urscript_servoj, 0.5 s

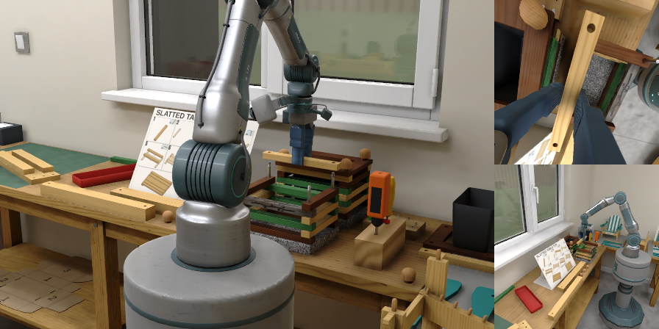R joints 12 22 108 0 50 -82, 521 -105 203, 0 0 -100, -94 34 0, 22. Torso joints 133. Base. Camera -1130 -325 647, 94 21 -27, 22 -98 0
servoj([0.2134, 0.3774, 1.8861, 0.0049, 0.8786, -1.4364])
rq_move(191)
set_torso([0.133])
set_base([0.000, 0.000, 0.0000])

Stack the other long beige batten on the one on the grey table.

servoj([0.3925, 0.3165, 1.8420, 0.0034, 0.9869, -1.6140])
rq_move(222)
